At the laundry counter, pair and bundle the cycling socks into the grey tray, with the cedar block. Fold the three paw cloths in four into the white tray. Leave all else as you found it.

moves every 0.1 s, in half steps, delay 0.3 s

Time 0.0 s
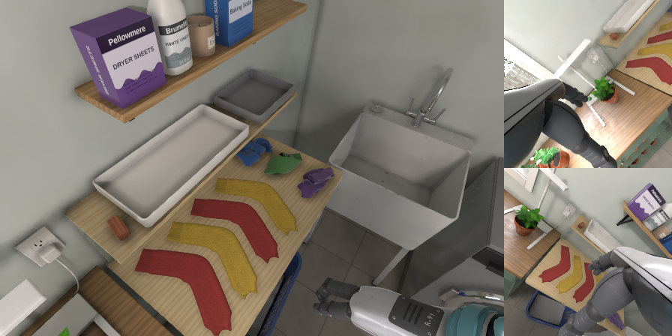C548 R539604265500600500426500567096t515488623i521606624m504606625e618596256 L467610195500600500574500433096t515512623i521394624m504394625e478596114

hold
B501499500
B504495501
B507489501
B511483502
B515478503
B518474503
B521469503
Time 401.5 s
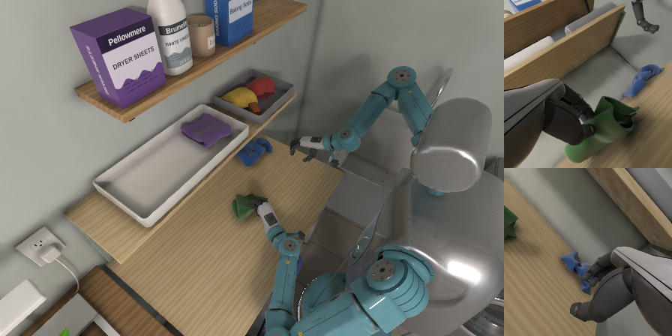C548 R554705445474595517414469541043t515518624i521576625m504576625e637634470 L511720388461567563534574443006t510460622i520440625m505437627e526696272

L516514472
L518514473
L515512476
L512510479
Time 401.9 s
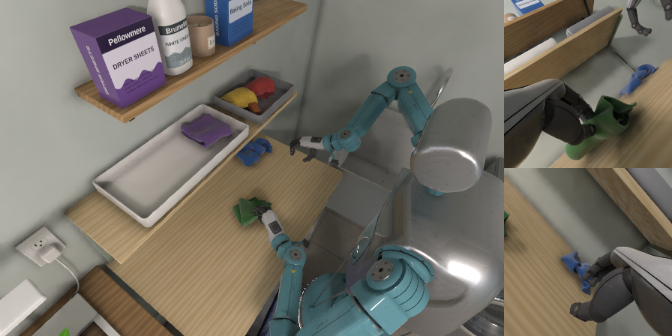C548 R554705445474595517414469541043t515518624i521576625m504576625e637634470 L515723382461567563534574442006t510460622i520440625m505437627e528695267

L509508484
L505504491
L503502497
hold
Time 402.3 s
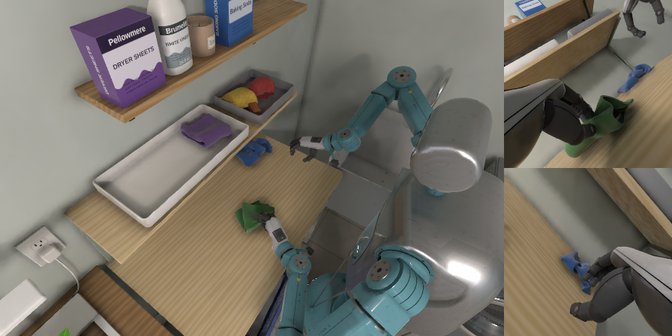C548 R554705445474595517414469541043t515518624i521576625m504576625e637634470 L518725377461567563534574443006t510460622i520440625m505437627e531695263

hold
R500500497498496499500
R497502495498492499500e506510502
R493502489500488497500e508522506 L500500500
R490504484498482496500e509526508
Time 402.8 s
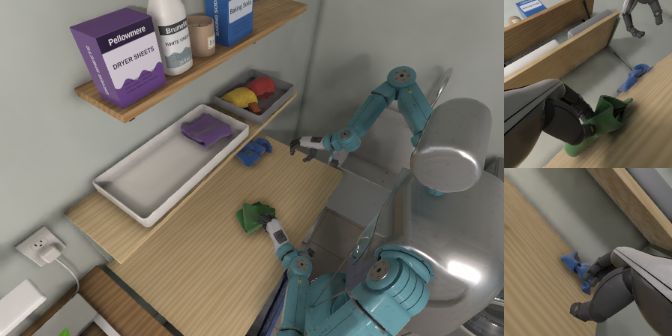C548 R554705445474595517414469541043t515518624i521576625m504576625e637634470 L518726376461567563534574442006t510460622i520440625m505437627e531695262

R490504481497478497500e512522508
R488506480495474496500e512518505
R487506478497472495500e507516504
R487504476497472495500e505516504
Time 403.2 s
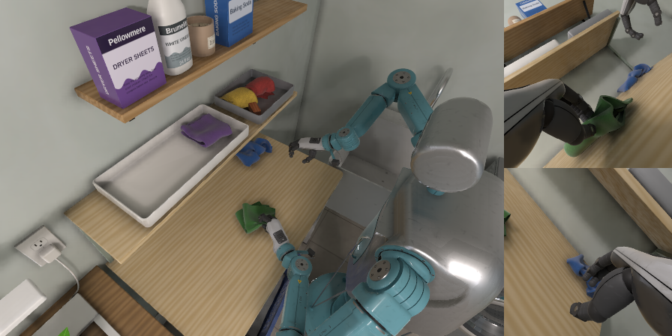C548 R553706443475596514410472533043t515518624i521576625m504576625e639637471 L518726376461567563534574442006t510460622i520440625m505437627e531695262

R487504476495472496500e499514502
R487506476495472496500e499512502
R485506477495472496500e494510500
R487506476495472496500
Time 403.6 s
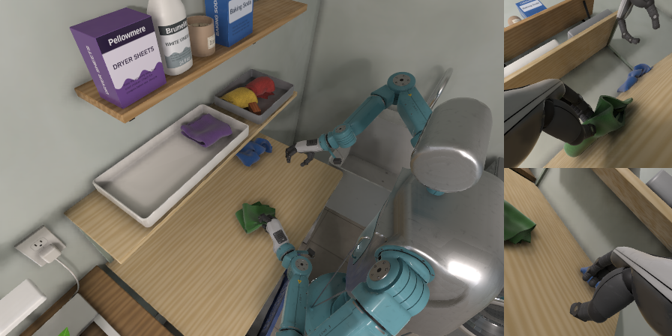C548 R550707438477597507404476515043t515518624i521576625m504576625e640641472 L518726376461567563534574442006t510460622i520440625m505437627e531695262

R485512471497472497500
R481512470497472500500
R480516468497472500500
R479520463496474502500
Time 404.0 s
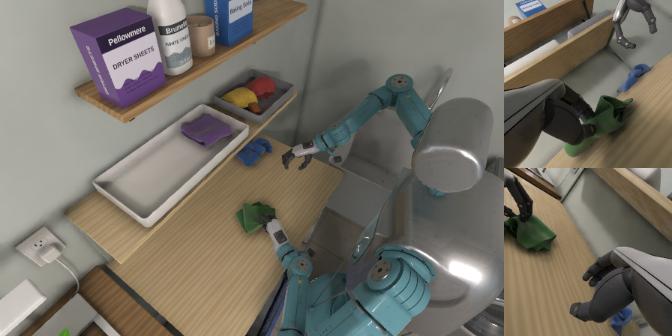C548 R547709432479598499402479495043t515518624i521576625m504576625e638642472 L519726376461567563534574442006t510460622i520440625m505437627e531695262

R477522462495474503500
R477524462496472505500
R476524461496472505500 L500500500
R476524461496472505500
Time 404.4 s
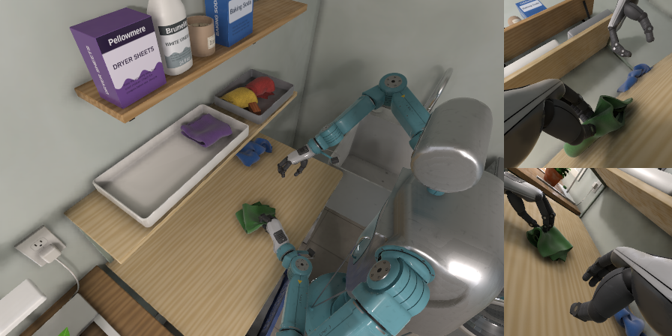C548 R543712424480598492405479476043t515518624i521576625m504576625e631641470 L518726376461567563534574442006t510460622i520440625m505437627e531695262

R479522466496476505500
R482518472497480503500
R487514478497486503500
R490508487499490502500
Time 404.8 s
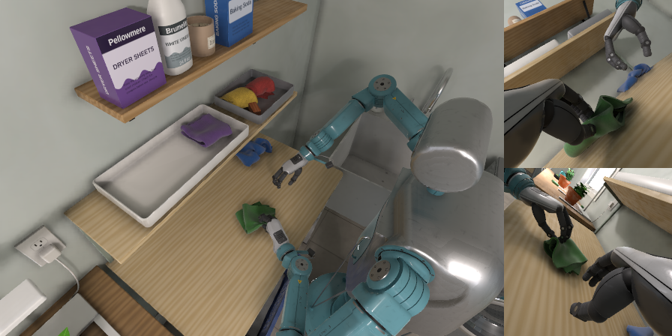C548 R538717416479597485413475457043t515518624i521576625m504576625e620640467 L518726376461567563534574442006t510460622i520440625m505437627e531695262

hold
hold
hold
R500504494496496505500t500504500i500497500m500497500 Le496510499
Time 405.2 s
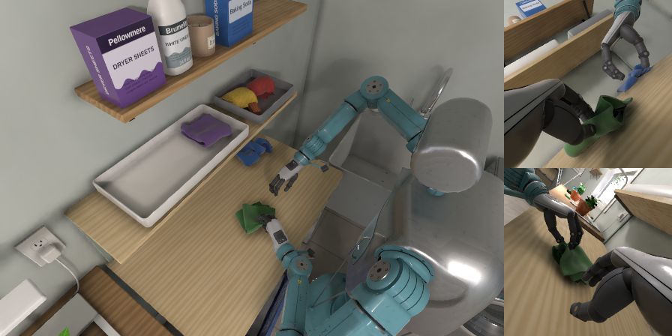C548 R534720411479596481420472448043t515518624i521576625m504576625e613639463 L518726376461567563534574442006t510460622i520440625m505437627e531695262

R498508490495492509500t500506500i500495500m500495500
R498512487491488513500t500506500i500495500m500495500
R496510483489484517500t500505500i500495500m500495500
R497516482487482518500t500499500i500499500m500499500
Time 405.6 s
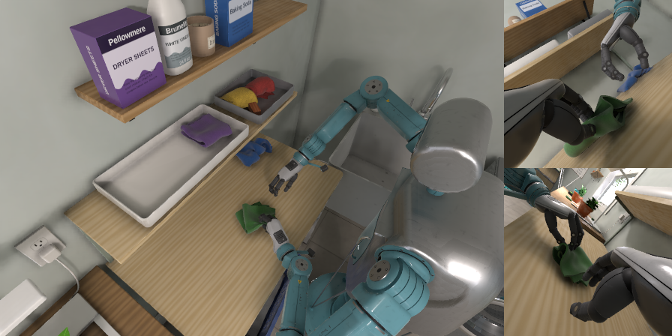C548 R534721410478595480421471446041t515519624i521575625m504575625e613640463 L519726376461567563534574442006t510460622i520440625m505437627e531696262

R496516480487482518500t500505499i500496499m500498499
R497518482487482518500t500501500i500498500m500497500
R496516480487482518500t500505499i500497499m500498499
R494514482487484515500t501511497i500493498m500496499
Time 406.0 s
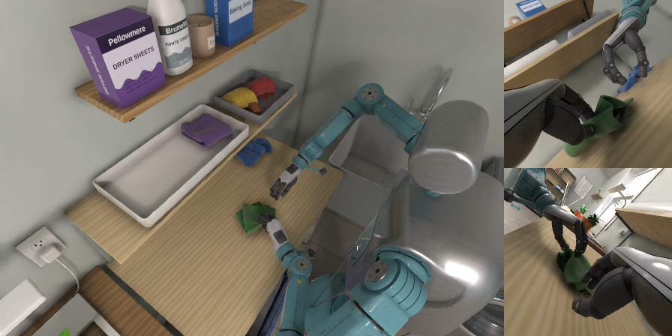C548 R533723406471591470431458441030t515525624i521569625m504569625e613649465 L518726376461567563534574442006t510460622i520440625m505437627e531696261

R494514482490488512500t500501500i500499500m501500500
R493510484494494508500t500504499i500498500m500498500
R490506484497498503500t499494502i500503502m500501501
R489504485i500502501
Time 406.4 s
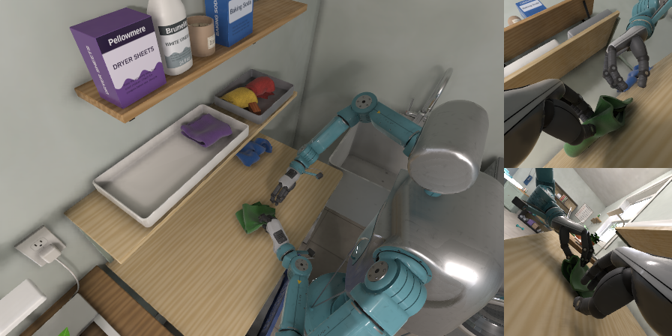C548 R532726402464583457445444437021t515530623i521565624m504567624e611658464 L518726376461567563534574442006t510460622i520440625m505437627e531696261

R489504488
R489502488
R490500487
R489500485
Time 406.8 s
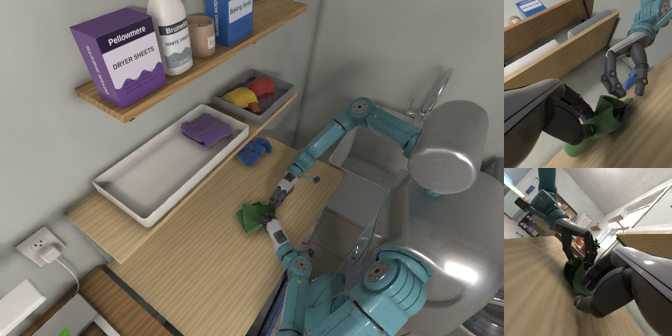C548 R530728398463581454449441437022t515529624i521566625m504566625e609662462 L518726376461567563534574442006t510460622i520440625m505437627e531696261

R488500487
R489500488
R489500488
R491500489
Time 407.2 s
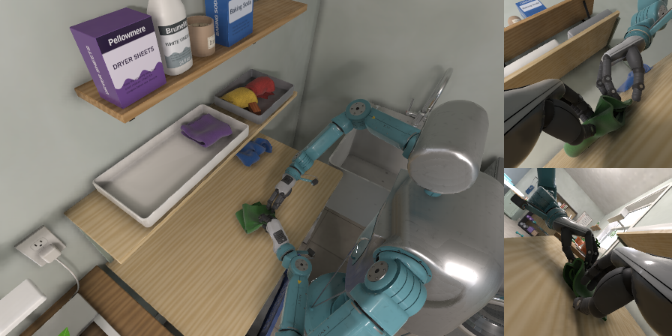C548 R528728395463581454449441437024t515527624i521566625m504567625e607663461 L518726376461567563534574442006t510460622i520440625m505437627e531696261

R494500492
hold
hold
hold
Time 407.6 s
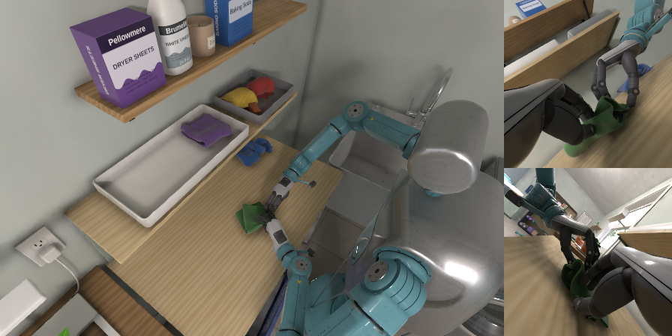C548 R525728393463581454449441437024t515527624i521566625m504567625e605663459 L518726376461567563534574442006t510460622i520440625m505437627e531696261

Rt500502500i500499500
R502502501t501509498i500495499m500497499
R503504503t502516495i500490497m500495498
R502506504t502519494i500488496m500493498
R502504504
R503502503
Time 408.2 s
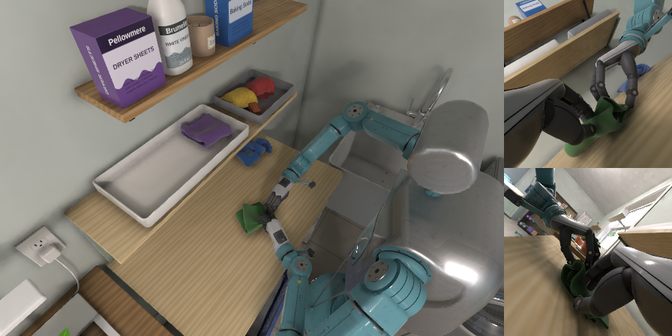C548 R525728392463581454449441437021t515530624i521565625m504566625e604664459 L518726376461567563534574442006t510460622i520440625m505437627e531696261

Rt500507498i499494499m500498500
R500502500t500508498m500498500
Rt500508497i499493498m500497500
Rt501510496i500492497m500497499
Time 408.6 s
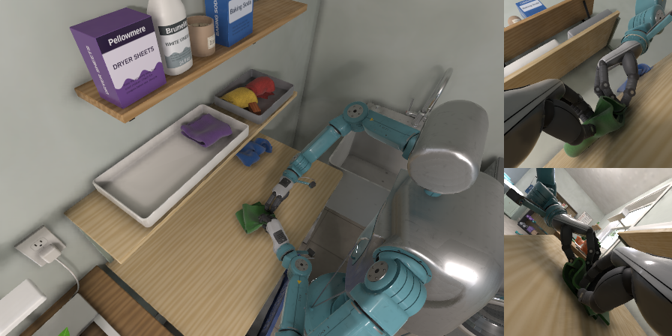C548 R526729393463581454449441437001t517542621i521557623m504560623e605664459 L518726376461567563534574442006t510460622i520440625m505437627e531696261

R502500501i500491497m500497499
hold
hold
Rt500511496i499491497
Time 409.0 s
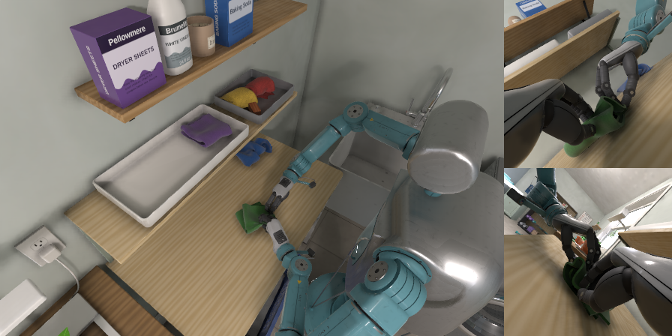C548 R526729393463581454449441437000t516543621i521557624m504557623e605664459 L518726376461567563534574442006t510460622i520440625m505437627e531696261

hold
Ri499490497m500499500
Rm500498500
Rt501512495
Ri500489496
Lt508480492
Lt507490497i501508497m499505497
Rt501513495 L501500498498500499500t506510502i501493500m499493499
R502498501m500498500 Lt505524502i501482500m499485499
L501498498498500499500t504525501i500481500m500485499
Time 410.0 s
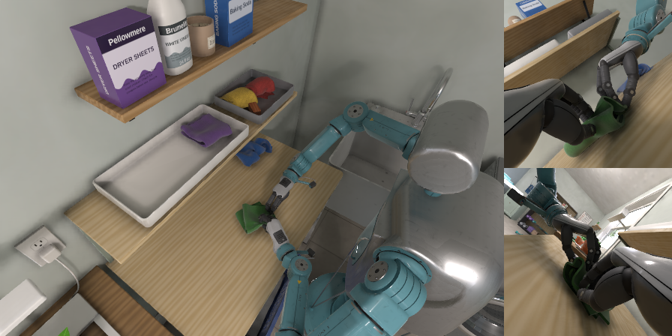C548 R526729393463581454449441437000t516542622i521556624m504554623e605664459 L518726376461567563534574442006t510460622i520440625m505437627e531696261

L503498497t502519500
R500498500t501513495 L501498496497500497500t500507500i500496500m500497500
R502496501i499488496 Lt500501500
Rm501498499 L501500498498500499500
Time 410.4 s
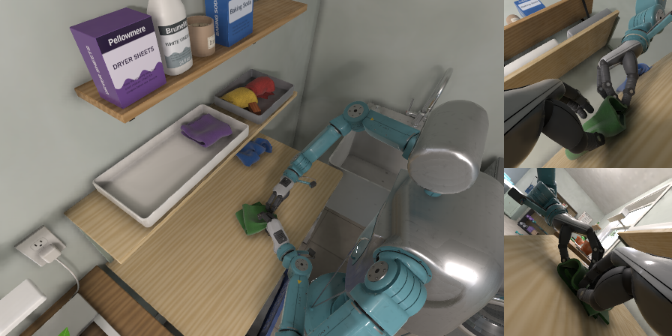C548 R526729394463581454449441437000t517542622i521557625m504554623e605664459 L519726376462568563535573442045t515482624i521423625m504422625e531696261

R500498503t501514495 L503498497498500499500
R499496502500498500500 L503498497497500497500
R496492505500496500500t501515494i500488495m500498499 L501498498496500499500
R496490507501494498500i500487495m500497499 L501498498496500499500
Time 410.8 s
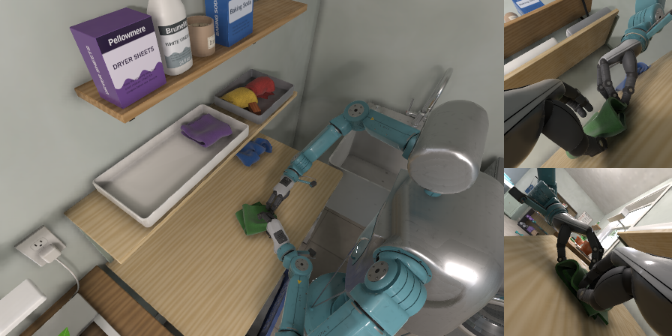C548 R526728394463581454449441437000t516542623i520556625m504553623e606663460 L519726375463570561536572440050t515486624i521421625m504421625e530695261

R494488510500494500500 L501498496497500497500
R492488509502492501500 L501496496497500497500
R492488509502492501500 L503496497495500496500
R491488511500492500500
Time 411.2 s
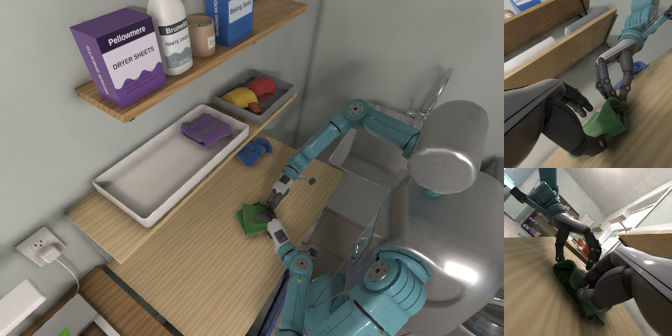C548 R526726395465581453451441436000t517543623i521557625m504553623e604661459 L519725375464572560537570438049t515486624i521421625m504421625e530694261

R488492511500490500500 L501500498497500500500
R487496510500490500500
R485498511501492498500
R485498511501492498500 L500498500
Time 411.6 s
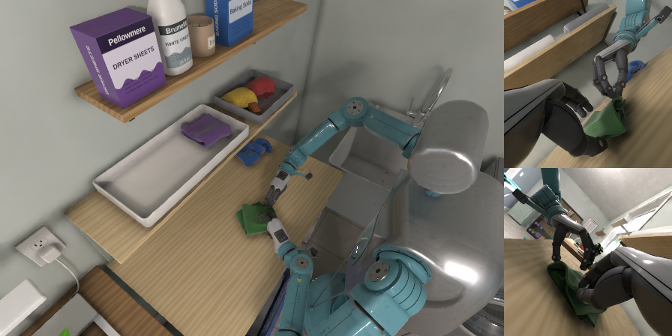C548 R524724397467581451456441433000t517543623i521557625m504553623e602657457 L520725374465574558538567437049t515486624i521421625m504421625e529693260

R484498510500490500500
R484500510500490500500
R484504507500490500500
R484504507500490500500
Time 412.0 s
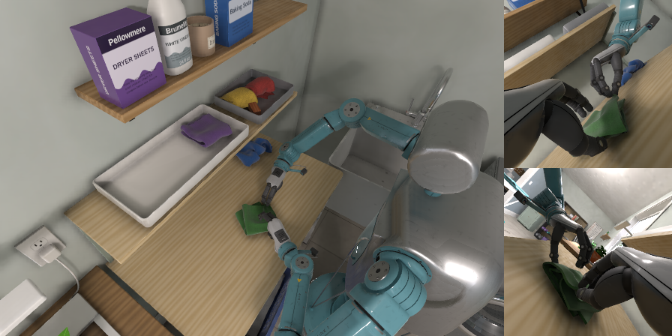C548 R521723399471581449460441429000t517543623i521557625m504553623e597656454 L520724374465574557538567436049t515486624i521421625m504421625e529692260

R484506507500490500500
R484506507500490500500
R486506504500490500500
R490504502500494500500
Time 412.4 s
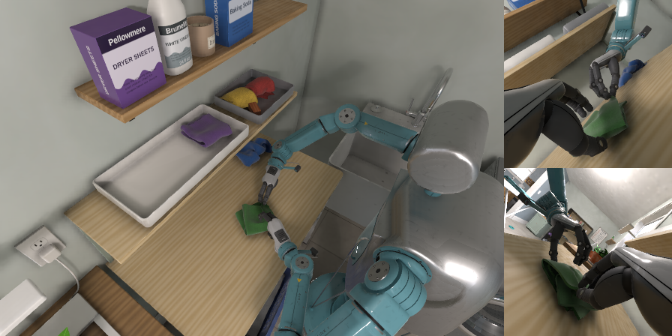C548 R517724401475581447466441427000t517543623i521557625m504553623e593659449 L520724374465574557538567436049t515486624i521421625m504421625e529692260

hold
hold
hold
R499502502
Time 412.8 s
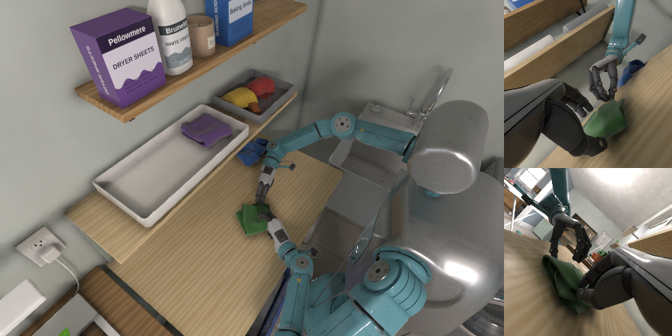C548 R515725402478581446470441425000t517543623i521557625m504553623e589663443 L520724374465574557538567436049t515486624i521421625m504421625e529692260

R497506503
R499508504
R500506503
R500500503t499506497i499495497m500504500
Rt498489501i500508500m500515502
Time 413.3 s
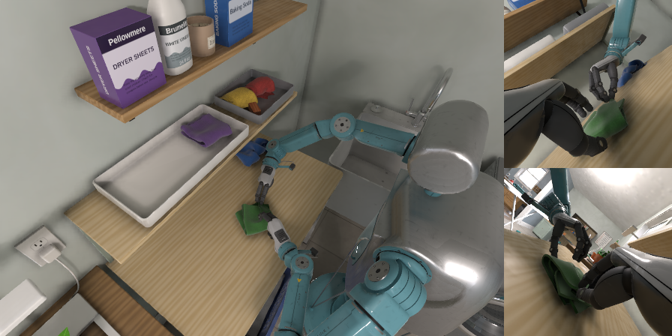C548 R515725402478581446470441425000t517543623i521557625m504553623e589664443 L520724374465574557538567436049t515486624i521421625m504421625e529692260

R500496503t498477501i500518500m500518501
R500496503t499474502i500519501m500517502
R500492503503502500500t499483501i500512501m500511501
R500488503505506497500t500494500i500504500
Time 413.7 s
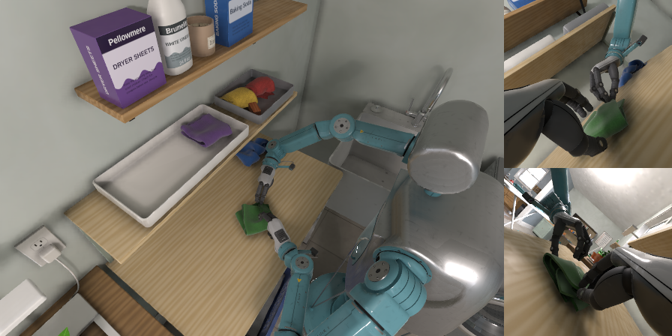C548 R515726403478581446470441425002t516542623i521558625m504558624e589665443 L520724374465574557538567436049t515486624i521421625m504421625e529692260

R499482502510512495500
R499476502512518495500
R497474503514520493500
R497476500512520492500
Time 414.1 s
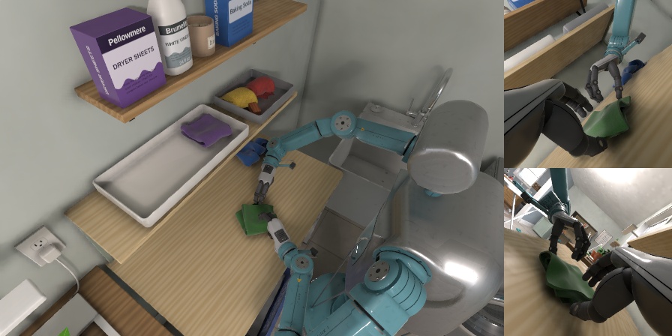C548 R515724404478582448468443424043t515518625i521576626m504575626e589662444 L520724374465574557538567436049t515486624i521421625m504421625e529692260

R494484495511522491500
R489490491509524492500
R488494490508526491500
R488496487508526491500
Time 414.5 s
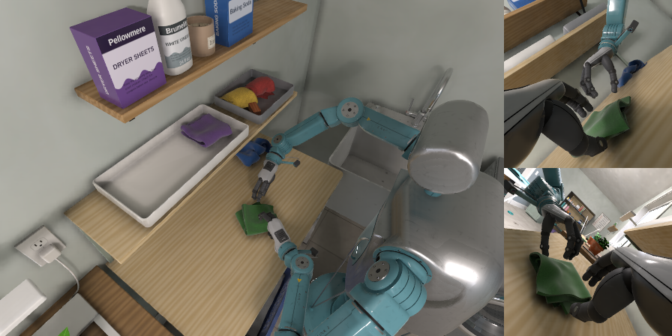C548 R514720404475588459454452425043t515518624i521576625m504576626e593650448 L520724374465574557538567436049t515486624i521421625m504421625e529692260

R488496487508526491500
R488496487508526491500
R488496487508526491500
R486496486508526491500
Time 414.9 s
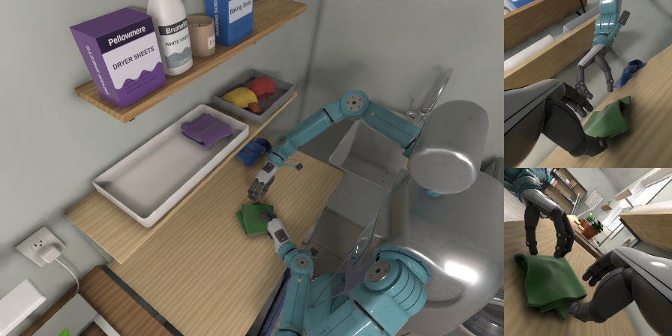C548 R512718402475592470438460432043t515518624i521576625m504576626e593643448 L520724374465574557538567436049t515486624i521421625m504421625e529692260

R488498487508526491500
R486496488508526491500
R488496487508526491500
R486496488506526492500
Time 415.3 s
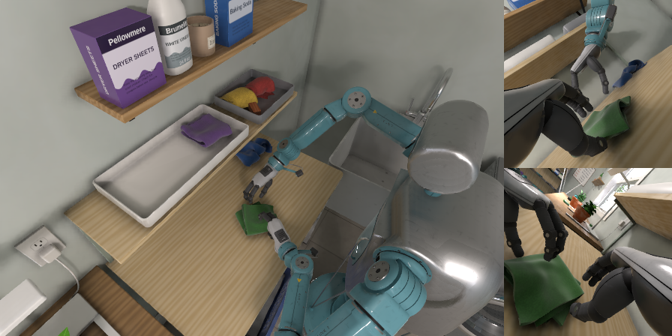C548 R509718400477595480423469444043t515518624i521576625m504576626e592639445 L520724374465574557538567436049t515486624i521421625m504421625e529692260

R486498488506526492500e487490476
R485498487508526491500e485494474
R486500488506524492500e487500478
R488504490505518494500e487508484
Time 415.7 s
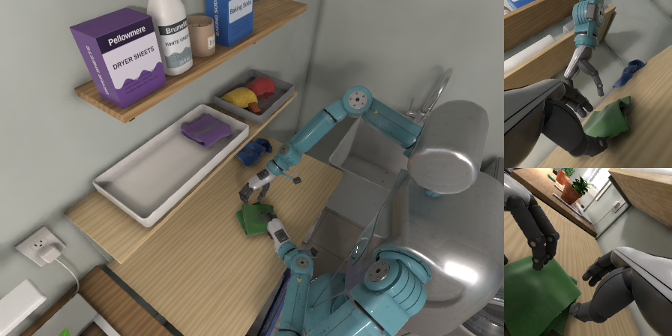C548 R506717398480597489411477459043t515518624i521576625m504576626e589635440 L520724374465574557538567436049t515486624i521421625m504421625e529692260

R489508491503510497500e491516492
R491516492e493524499
R491514495e495526503
R494512498e496524505
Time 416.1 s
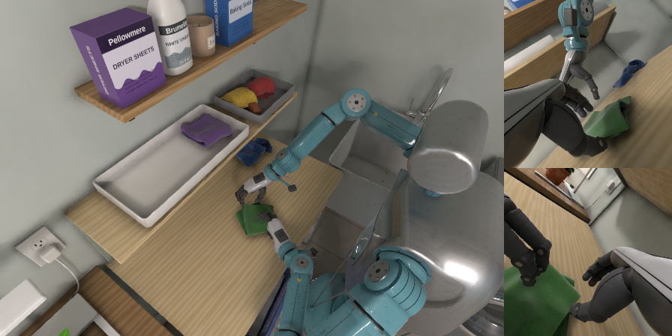C548 R503717396484599497405484474043t515518624i521576625m504576626e586635435 L520724374465574557538567436049t515486624i521421625m504421625e529692260

R496506499500500500500e500510503
Re497504497
hold
hold
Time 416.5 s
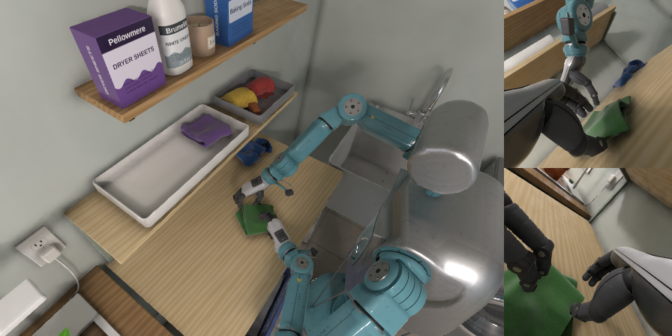C548 R502720394485599497404485476043t515518624i521576625m504576626e585640436 L520724374465574557538567436049t515486624i521421625m504421625e529692260

R500502500501500498500t500503500i500497500m500497500e500506503
R497506500501502496500i500498500m500498500e497508497
R497510500502502494500t500509499i500494499m500496499e497506495
R498512499501502493500t500501500i500499500m500499500e495508493 L500500500
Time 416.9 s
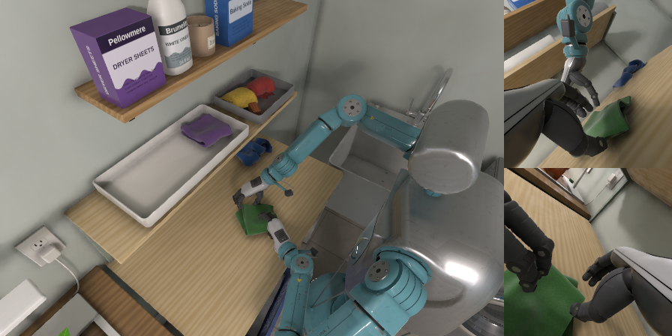C548 R502720394485599497404485476043t515518624i521576625m504576626e585640435 L520724374465574557538567436049t515486624i521421625m504421625e529692260

R497514497501502493500t500506499i500495499m500497499e494512492
R496512499501502493500t500498500i500500501m500499500e494512492
R496514499502502491500e494516492
R496514499502502491500t500497501e495518493
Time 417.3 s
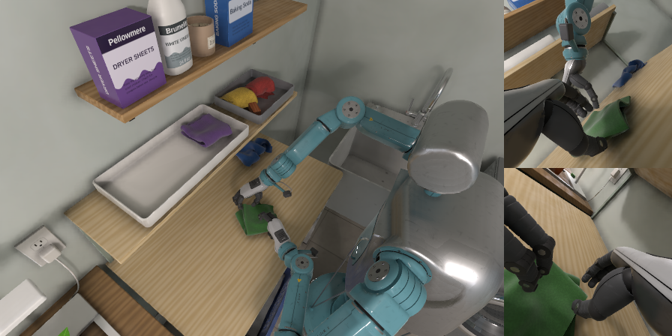C548 R502722394489599498403489477033t515524624i521571625m504573625e584642434 L520725374465574557538567436049t515486624i521421625m504421625e529692260

R498512499i500501500e497516497
R498506499501502496500e499518502
R500504500e499512502
Re500502500
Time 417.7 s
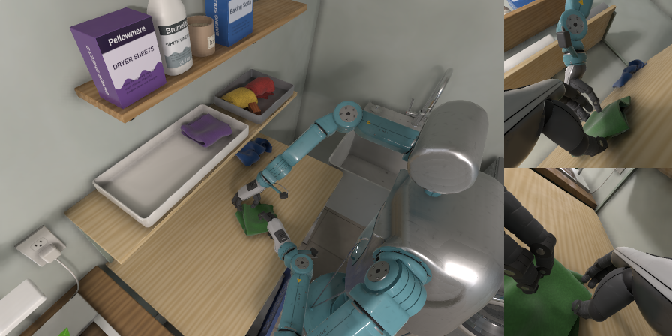C548 R501725394496600500402496478034t515522624i521571626m504572625e582645433 L520724374465574557538567436049t515486624i521421625m504421625e529692260

hold
hold
Rt500503500i500496500m500498500
Rt500504499i500496499m500499500e505506507
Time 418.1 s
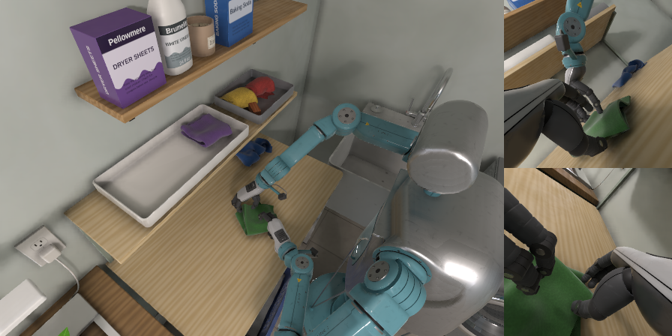C548 R501726394498600500402498479035t515522624i521572626m504572625e582648433 L520725374465574557538567436049t515486624i521421625m504421625e529692260

R503500500t501510498i500493498m500497499
Rt500504500i500495500m500496500e505510510
R502500501
R503502503t499501501i500498501m500494501
